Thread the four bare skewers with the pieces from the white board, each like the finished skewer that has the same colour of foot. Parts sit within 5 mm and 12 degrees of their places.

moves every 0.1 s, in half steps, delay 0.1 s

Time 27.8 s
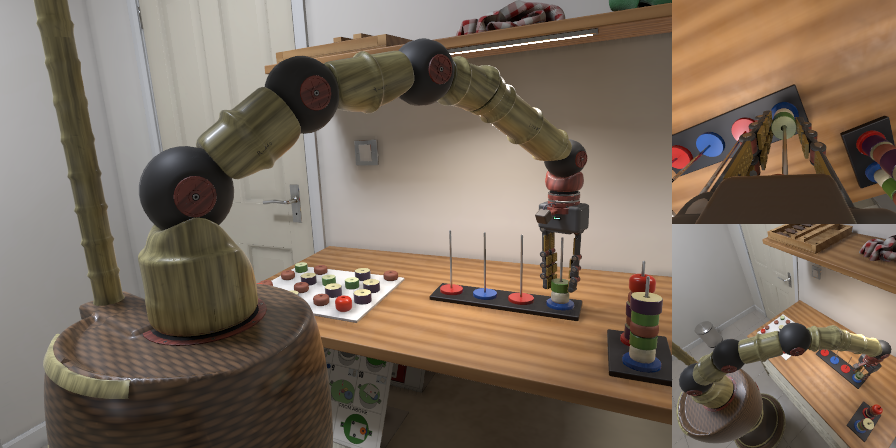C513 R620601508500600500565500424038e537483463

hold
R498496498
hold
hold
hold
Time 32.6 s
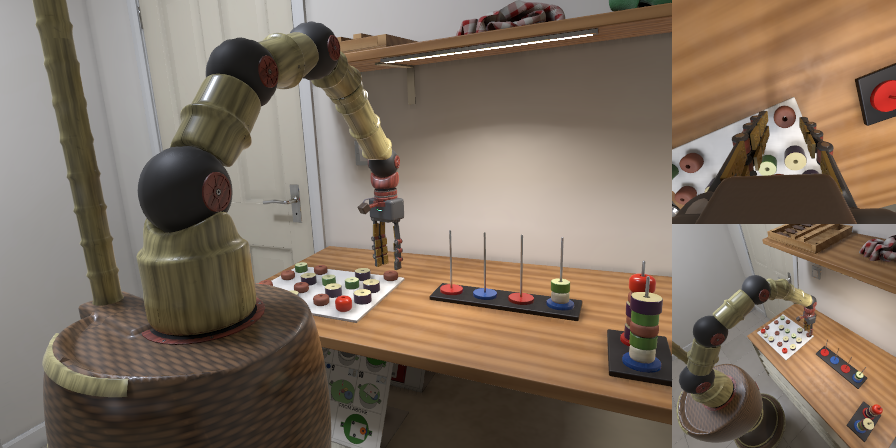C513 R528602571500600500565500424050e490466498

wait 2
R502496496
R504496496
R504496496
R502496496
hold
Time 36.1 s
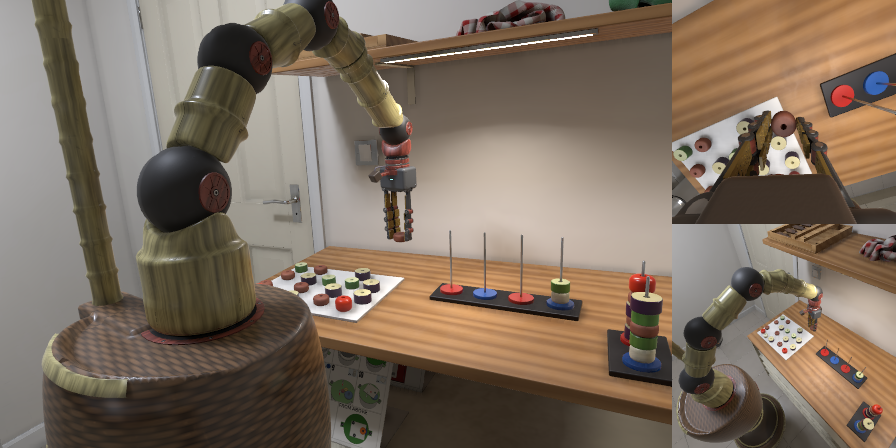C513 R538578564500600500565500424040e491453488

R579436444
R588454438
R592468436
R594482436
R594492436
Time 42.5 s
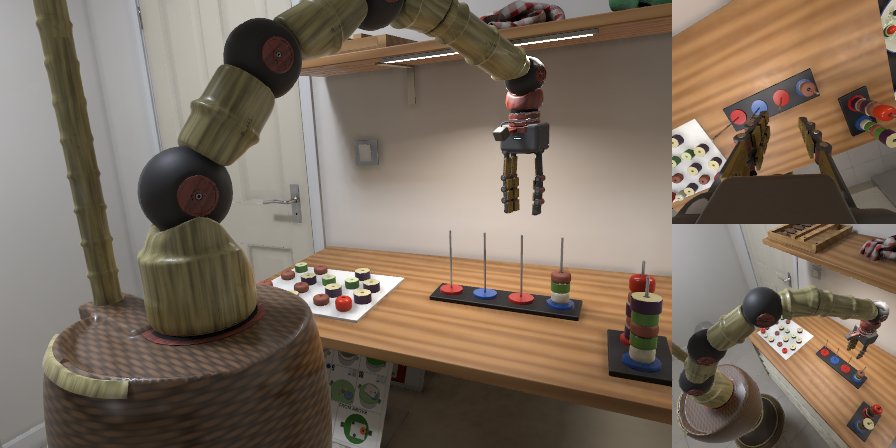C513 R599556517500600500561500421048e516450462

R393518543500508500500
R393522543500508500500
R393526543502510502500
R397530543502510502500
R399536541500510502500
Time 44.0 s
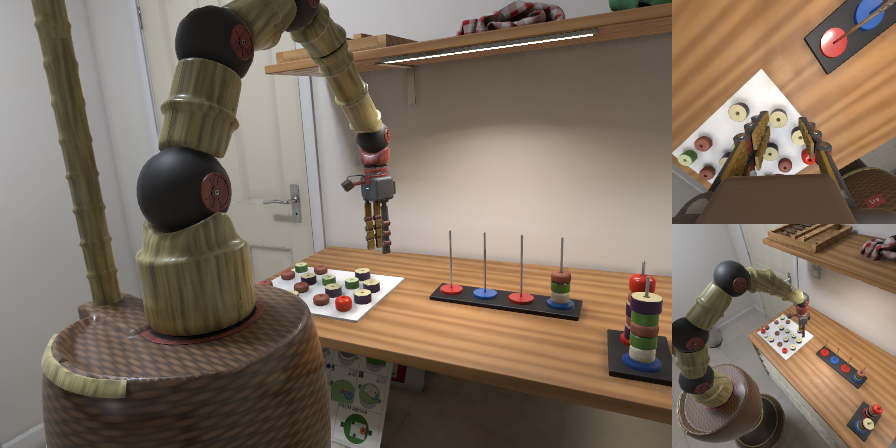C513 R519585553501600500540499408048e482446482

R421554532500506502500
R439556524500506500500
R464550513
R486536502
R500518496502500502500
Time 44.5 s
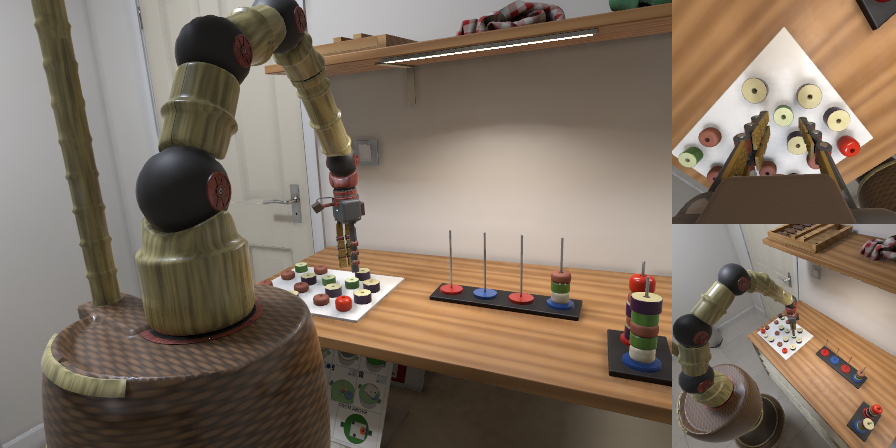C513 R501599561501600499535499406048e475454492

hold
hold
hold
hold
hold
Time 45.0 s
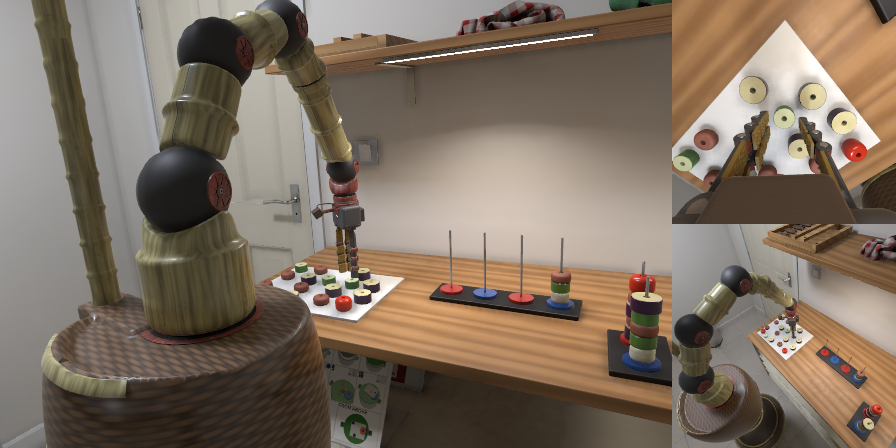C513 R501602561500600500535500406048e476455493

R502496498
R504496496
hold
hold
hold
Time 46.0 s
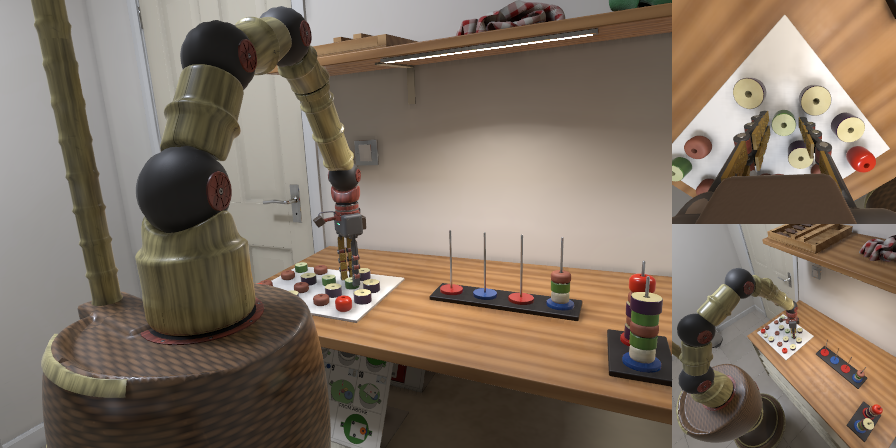C513 R501609561500600500535500406048e477459495

R500504496
hold
hold
hold
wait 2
R500496496500500500497
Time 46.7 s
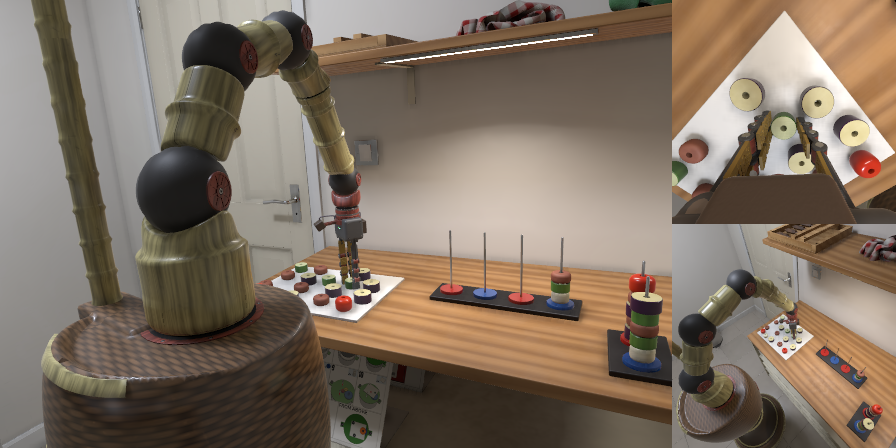C513 R501610561500600500535500406040e477460496

hold
hold
R500496498
hold
hold
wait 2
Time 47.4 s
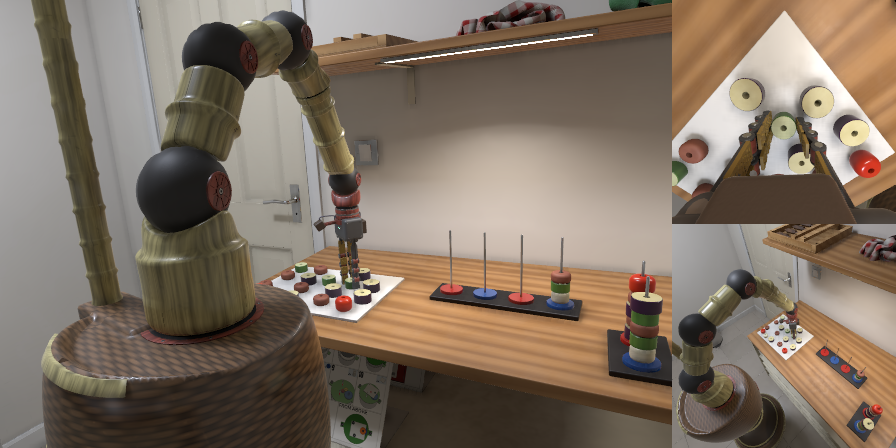C513 R501610560500600500535500406038e477460496

R500476496
R502454496
R516426492
R534412483
R555408475500498500500
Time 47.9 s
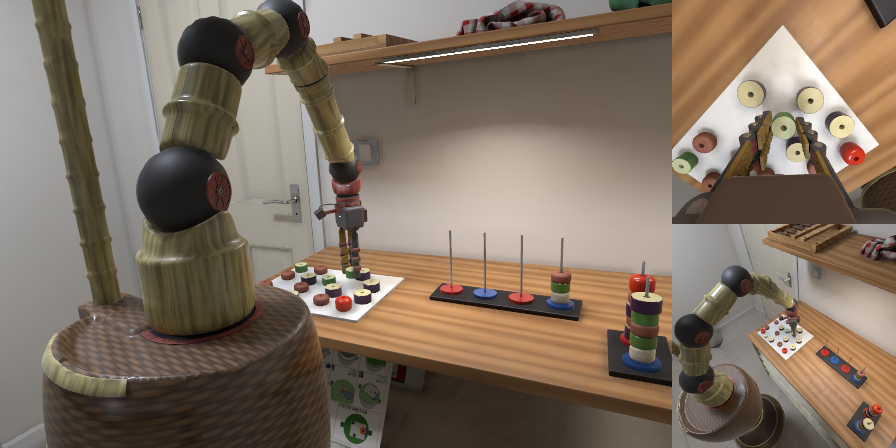C513 R503600560500600501535500406038e477455492

R571414468498494500500
R581424464498492500500
R585430462498492500500
R589436460500492500500
R591438460500492500500
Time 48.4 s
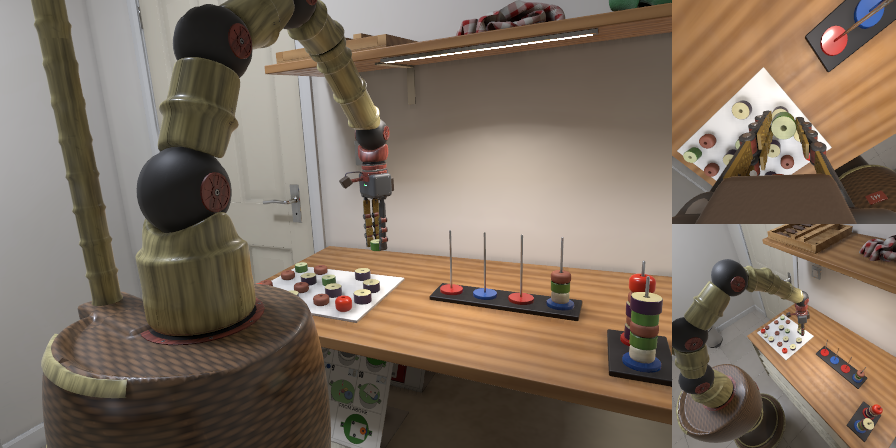C513 R523580551500600500540500408038e482444480

R595448456498492500500
R597452456498490498500
R601460455500490498500
R601468453500490498500
R603476453500490498500
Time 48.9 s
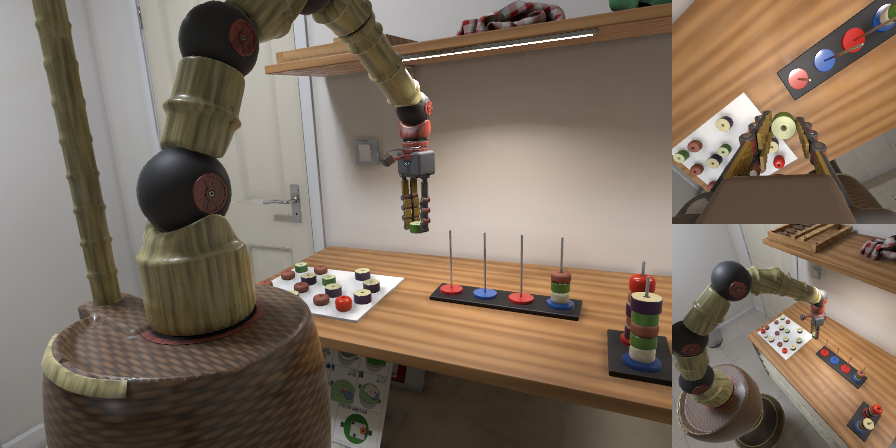C513 R548568540500600501548501412038e491440471

R605482453498490498500
R605488453498490500500
R605494453500490500500
R605498453500492498500
R605496453500492498500
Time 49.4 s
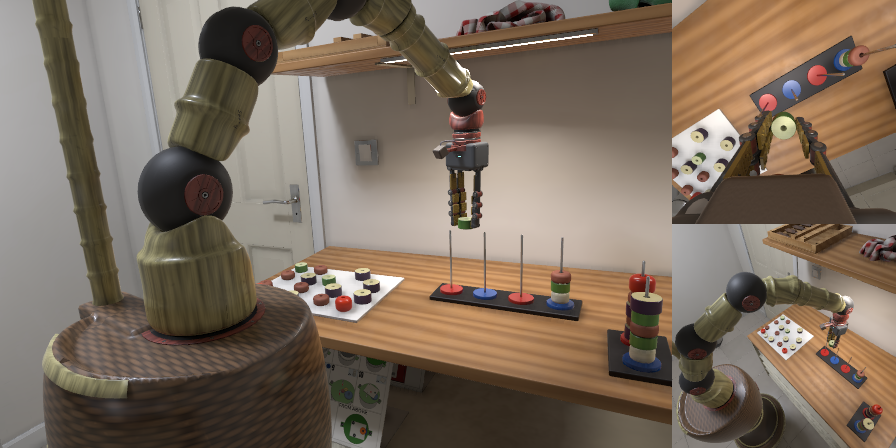C513 R576565528499600500556501417038e504445467

R605496453500492498500
R603496453500492498500
R603498453500492498500
R601496455500492498500
R593496458500494498500
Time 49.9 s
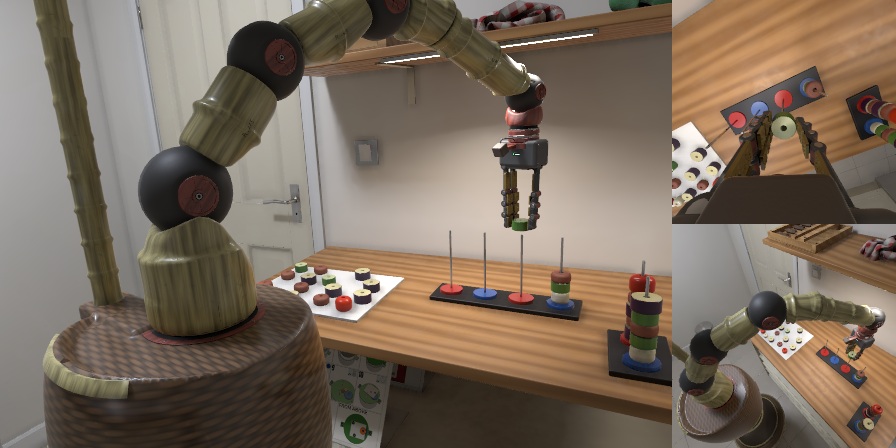C513 R604565515499600500562501421038e520454463

R579496464500494496500
R557496475
R536496483500498498500
R516496492
hold
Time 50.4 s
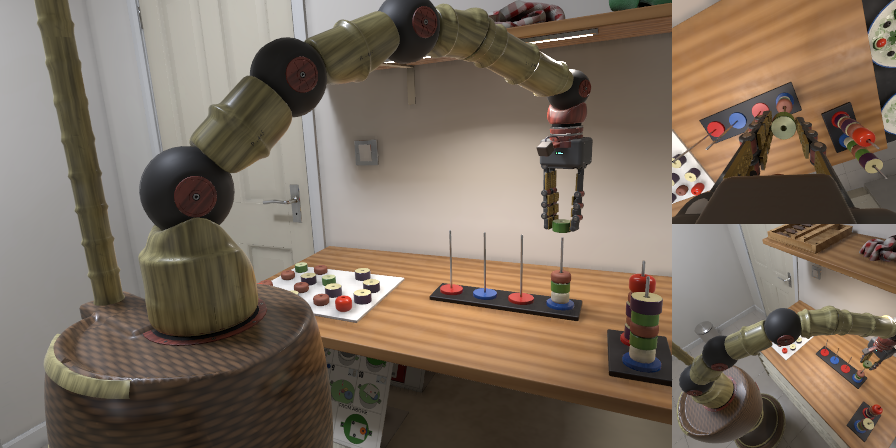C513 R621565508499600500565501424038e531465460

R496494500
hold
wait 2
R496496500
R494496500
hold
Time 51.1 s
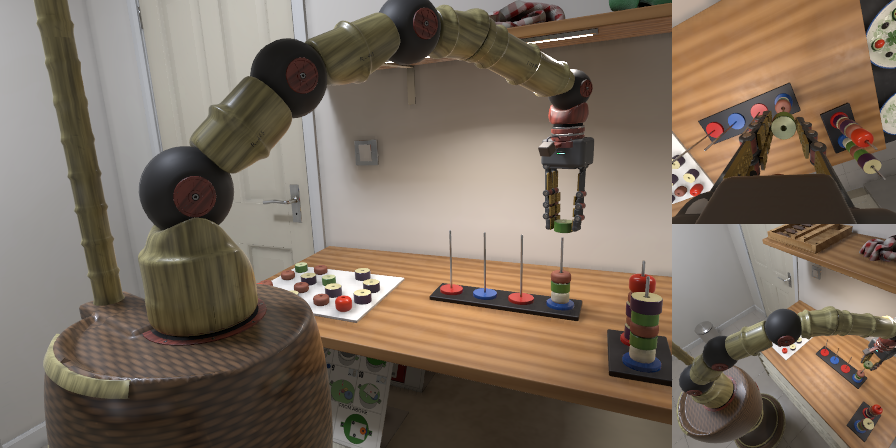C513 R621565508500600500565500424038e531465460

R494496500
hold
hold
R496506498
R494516498
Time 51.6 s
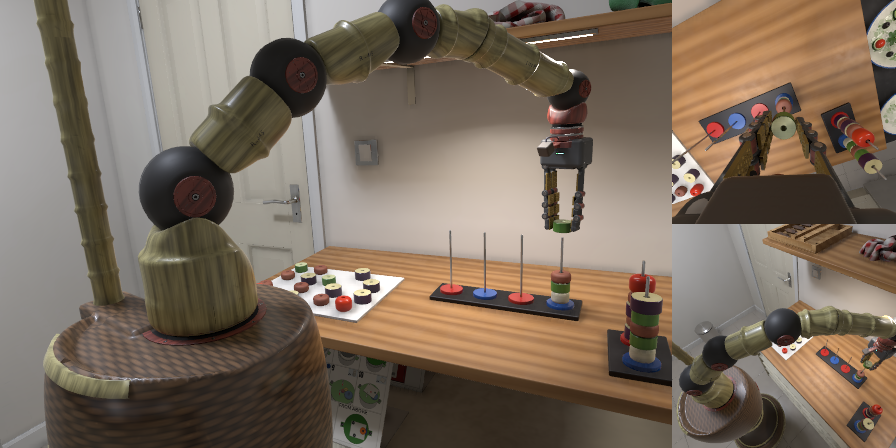C513 R621565508500600500565500424038e531465460

R494526498
R496530500
R496546500
R496560500
R496568498
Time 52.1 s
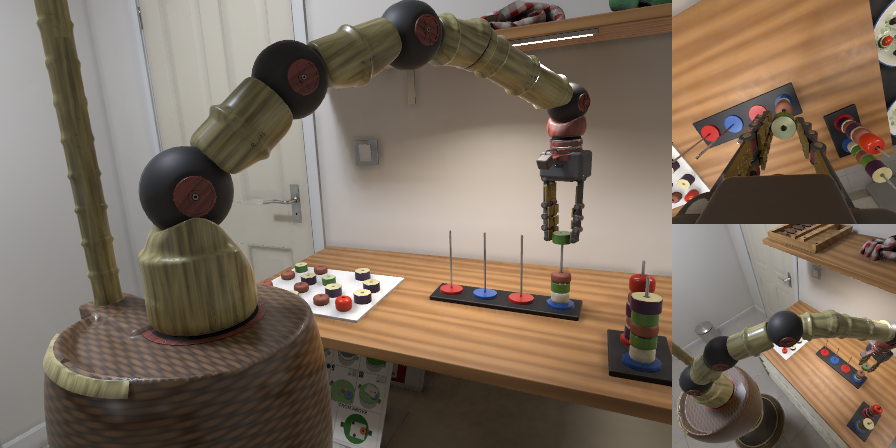C513 R621573508500600500565500424038e532468460

R496562500
R496546498
R496530498
R496514500
R496506500500500500516
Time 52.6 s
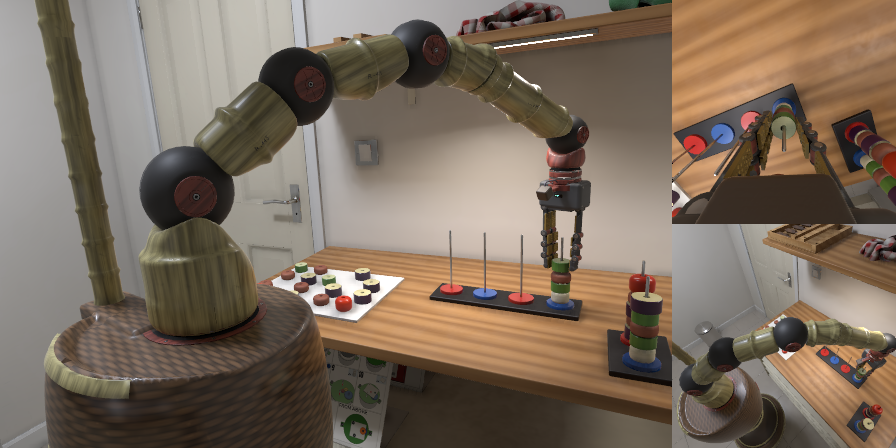C513 R621589508500600500565500424038e535475462

hold
hold
Re508506506
hold
hold
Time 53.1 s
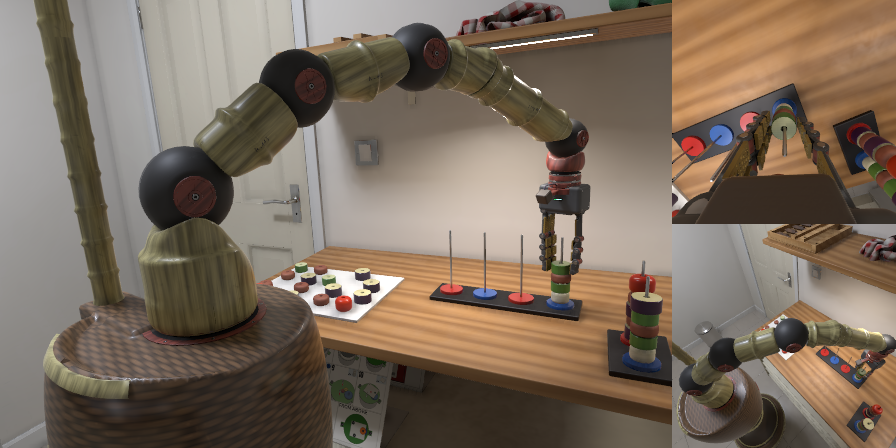C513 R620590508499600500565500424047e536476462

hold
hold
R496496498
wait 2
R496478500
R496456500
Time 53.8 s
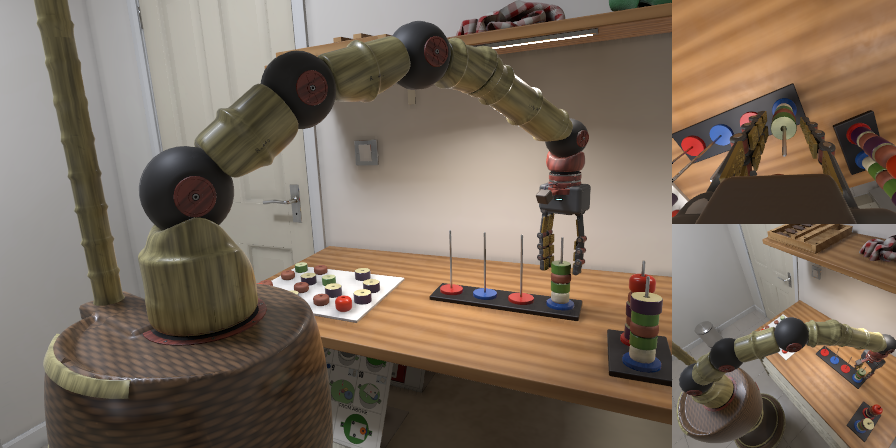C513 R620590508499600500565501424054e536476462

R498424500500500498500
R494404498
R482394504
R462400511
R435430524
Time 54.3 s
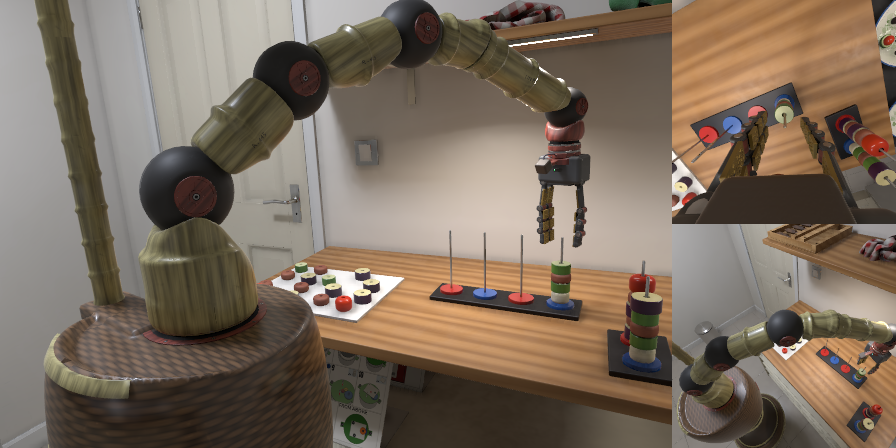C513 R619571508500600500565500424054e531465460

R411458534
R395484541
R395492543
R395498541
R395496539
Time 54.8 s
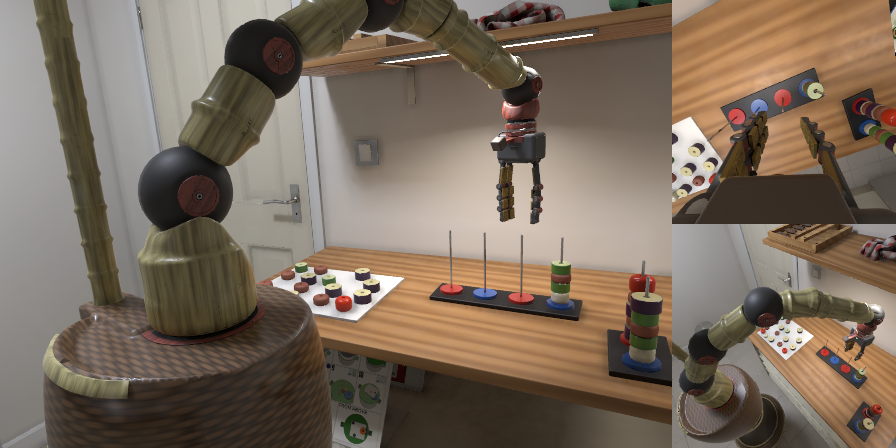C513 R598561518501600500565499424054e516450462

R395496539
R395496539
R395500541
R395506541
R397512539
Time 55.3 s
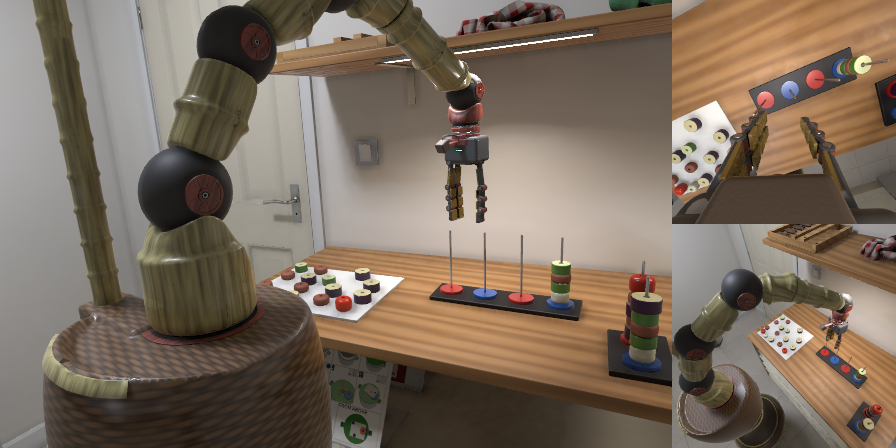C513 R570562529501600500564499424054e501441466

R399520537
R401528537
R403534536
R407542534
R411550532
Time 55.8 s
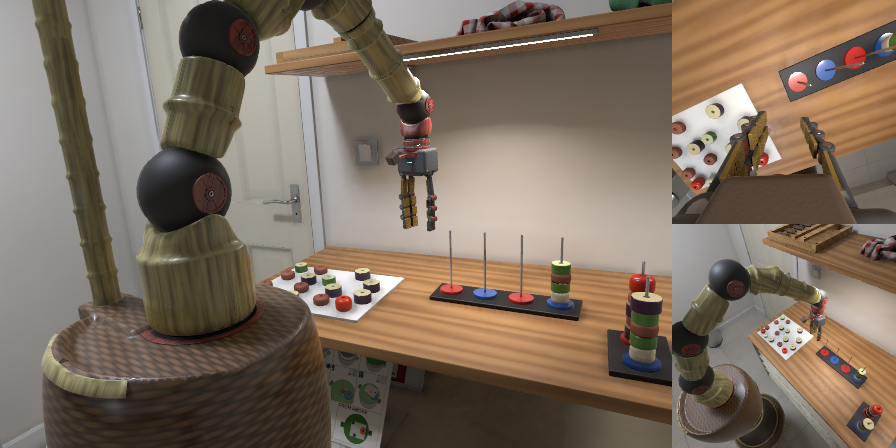C513 R544568540501600499564499424054e490439471

R415558530
R419560530
R423566528
R429572524
R446574517
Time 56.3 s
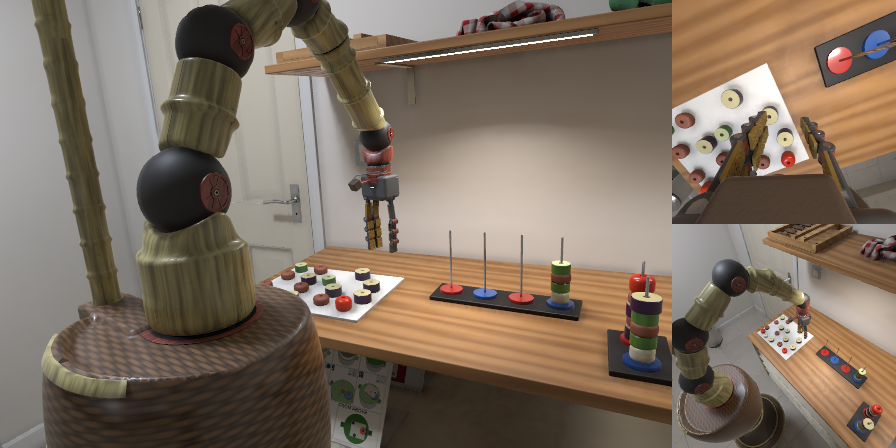C513 R522584549501600499564499424054e483444481

R466572511502500502500
R488556504
R498536498
R502516496
hold
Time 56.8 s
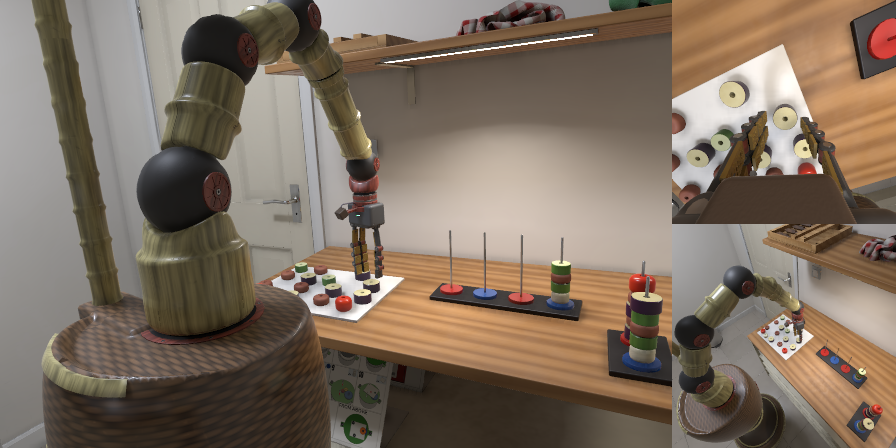C513 R514601553500600499564499423054e483453489

hold
hold
hold
R502496496
R504496496
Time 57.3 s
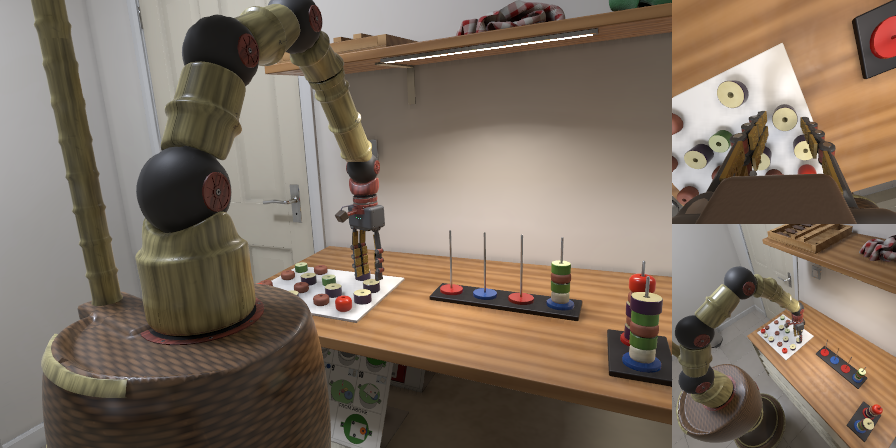C513 R514602552500600500564500424054e483454489

hold
hold
hold
R500514496
R500530496500500500492
R500536496
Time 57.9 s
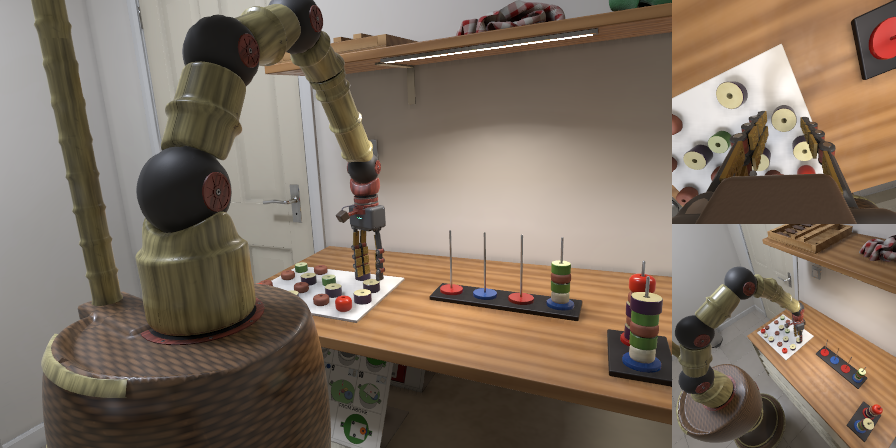C513 R514603552500600500564500424054e483454489

R502530498
R500516498
hold
hold
R500496496
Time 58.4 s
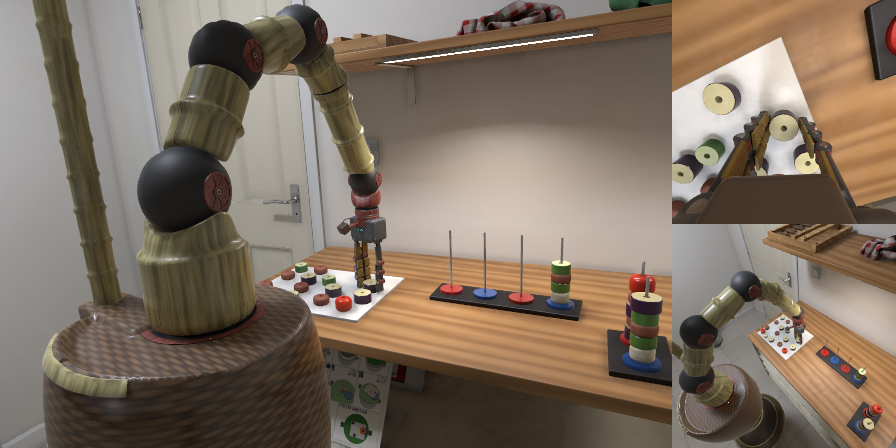C513 R514610552500600500564500423046e485459492

hold
hold
hold
R500496498500500500497
hold
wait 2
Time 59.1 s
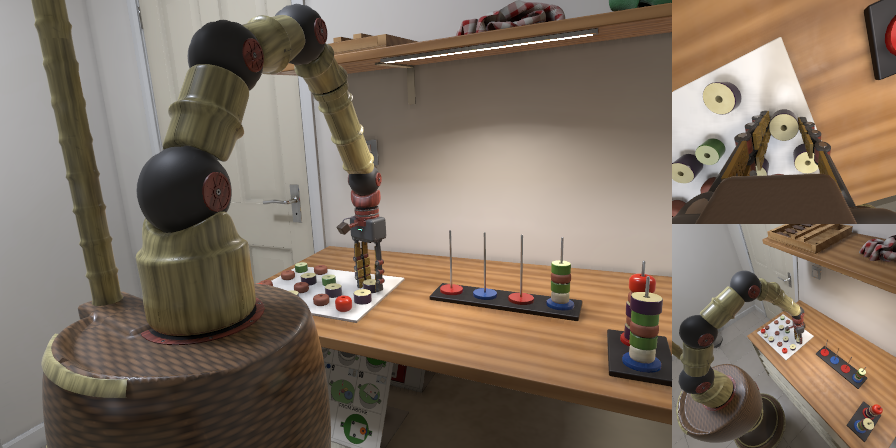C513 R514610552500600500564500423046e485459492

hold
hold
hold
R500478496
R502454496
R510424494
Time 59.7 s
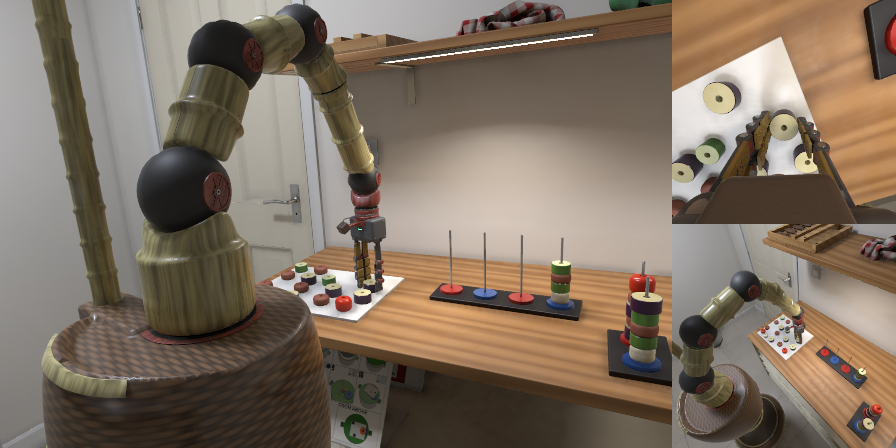C513 R514609552500600499564500424044e484458491

R520406487
R540398481
R559404474500500500500
R575418468
R585428466
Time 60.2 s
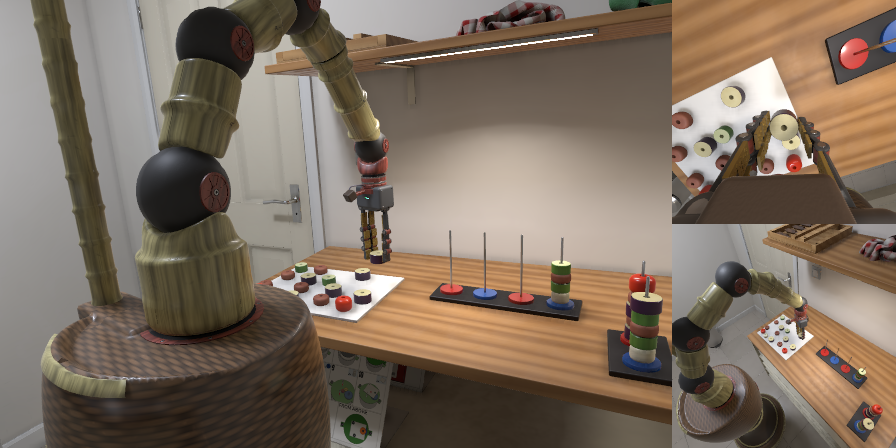C513 R522587549500600500565500424044e484445481

R589436462
R593440460
R595450458
R599456457
R603466457
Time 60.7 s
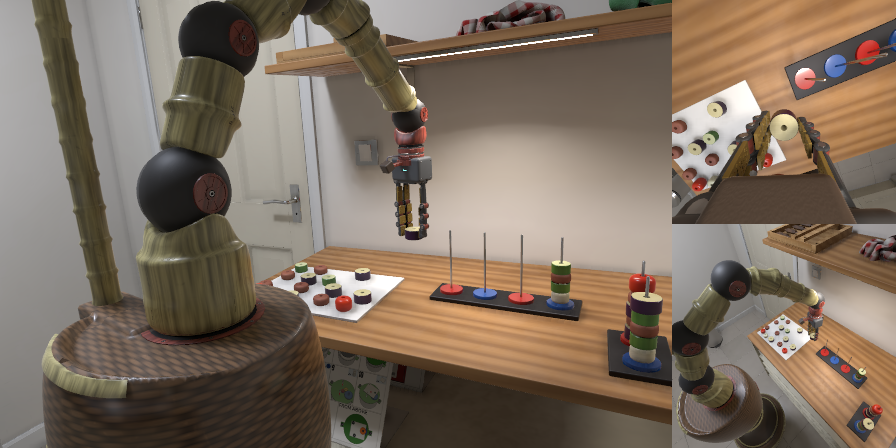C513 R545571539500600501565501424044e491440471

R605472455
R605480455
R603486455
R605492455
R605494455
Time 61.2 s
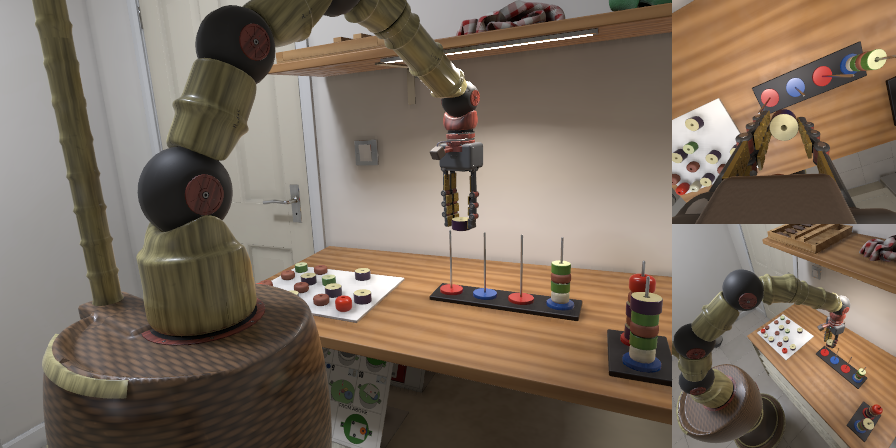C513 R572565528499600500565501424044e504444466

R605496455
R605496457
R603498455
R601496457
R593496460
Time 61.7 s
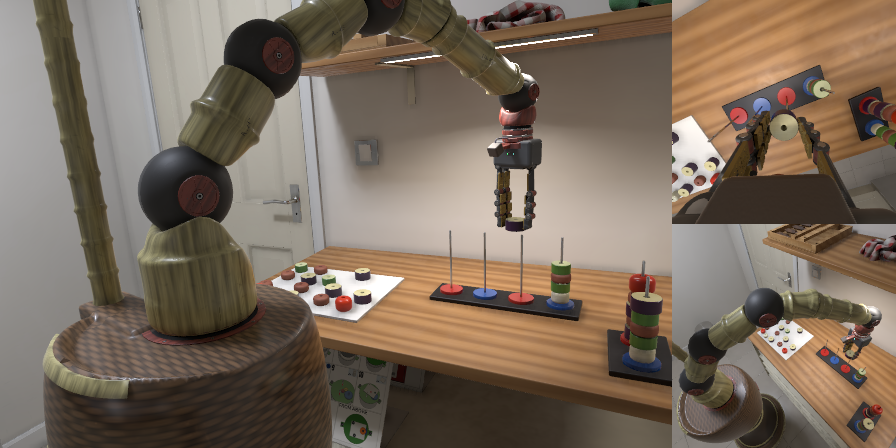C513 R601565516499600500565501424044e519454462

R581496466
R557496475
R538496483
R516494492
hold
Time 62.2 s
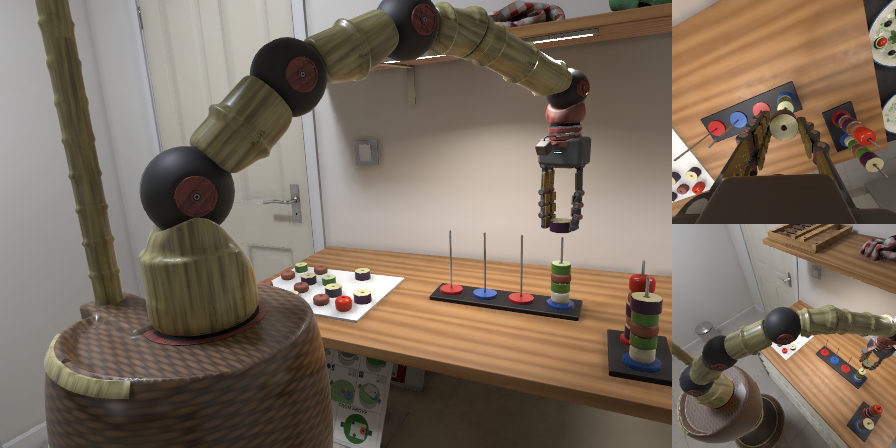C513 R620565508499600500565501424044e531464460

hold
hold
hold
hold
R496496500
R494496502
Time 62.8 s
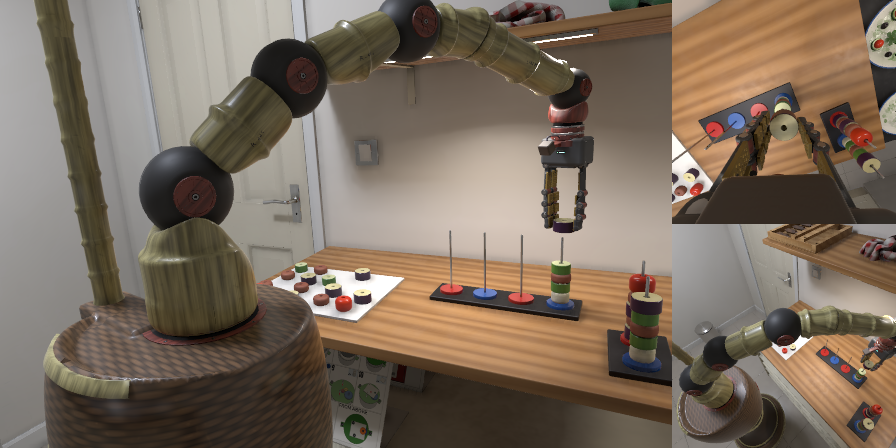C513 R621565508500600500565500424044e531465459

hold
R494496500
hold
hold
R496508498
R494520498
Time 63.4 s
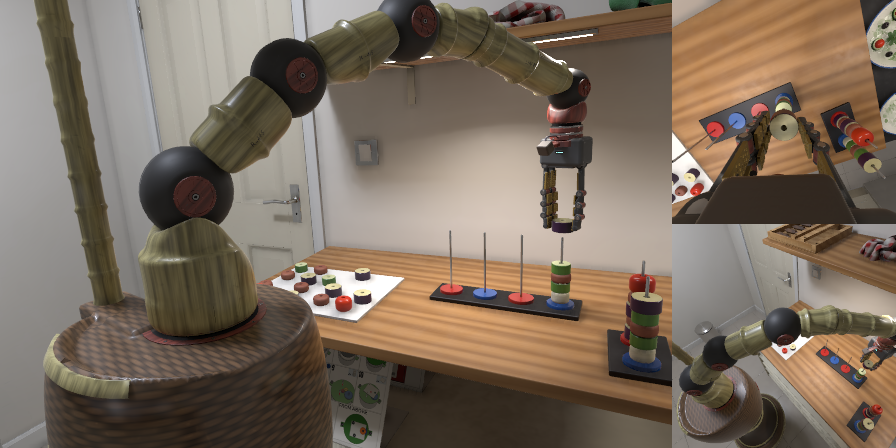C513 R621565508500600500565500424044e531465460

R494532498
R496536500
R496550500
R496560500
R496554498
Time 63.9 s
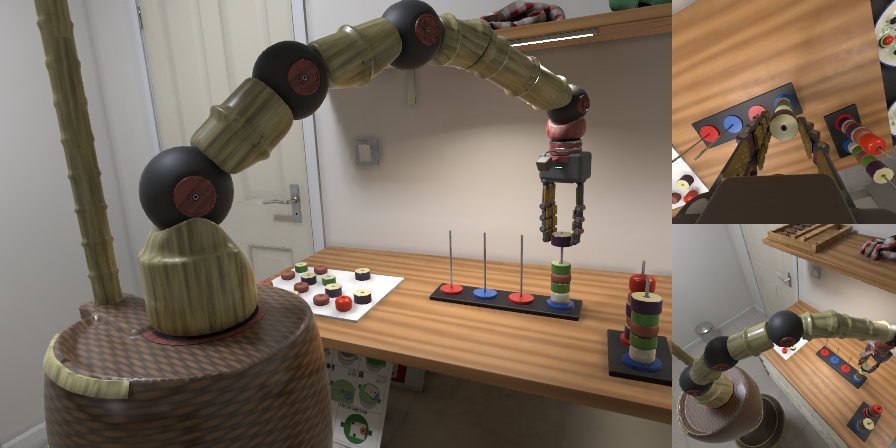C513 R620574508500600500565500424044e532468461

R498536498
R496516498
R496504498500500498510
hold
R496498500500500500500
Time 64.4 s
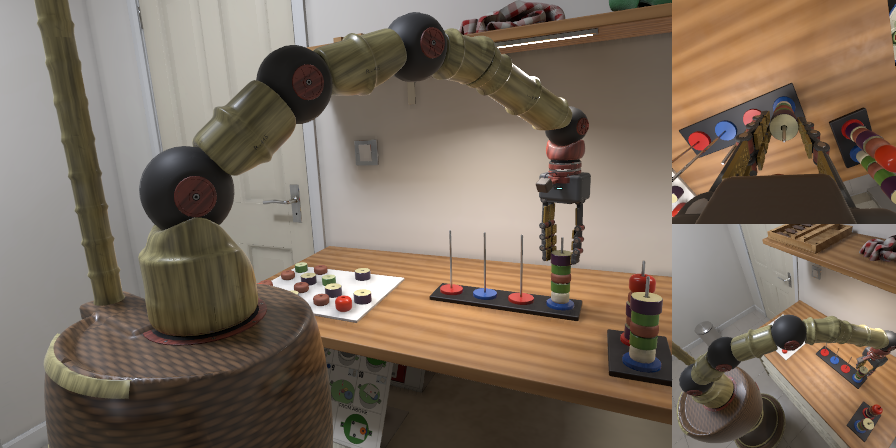C513 R620584508500600500565500424044e534472461

hold
hold
hold
hold
hold
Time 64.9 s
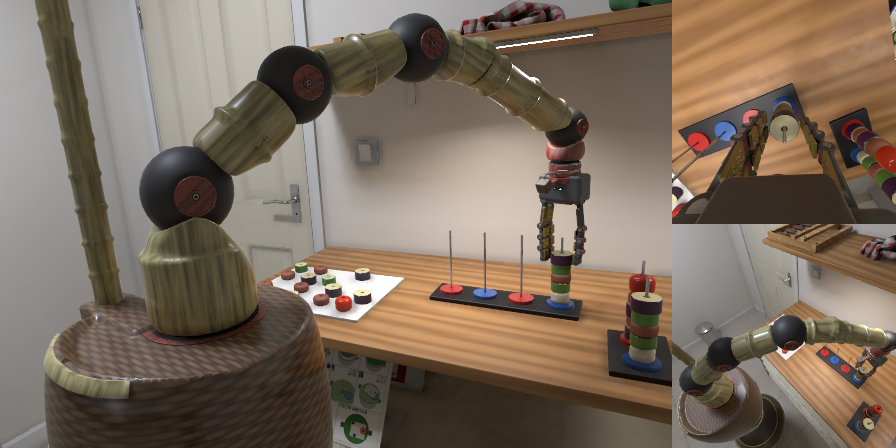C513 R620584508500600500565500424054e534473461

hold
R496476498
R496452500
R494418502
R482404504
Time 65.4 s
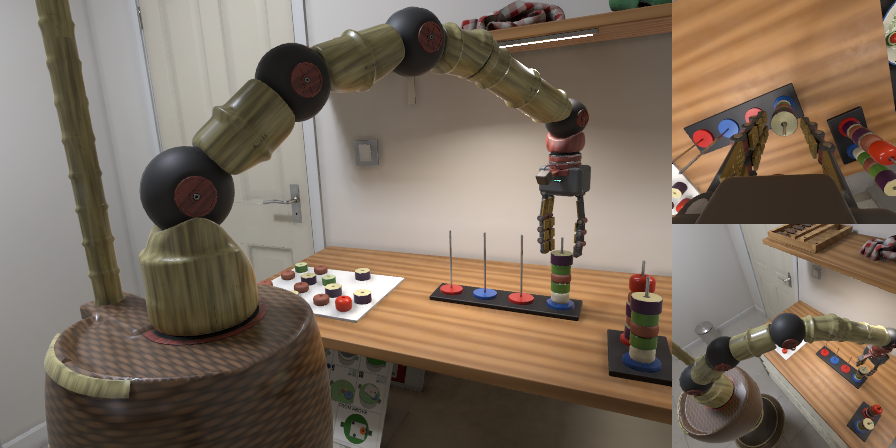C513 R620578508500600500565500424054e533470461

R457408521
R427434540502500498500
R407464554
R399484557502500498500
R397496557504500498500
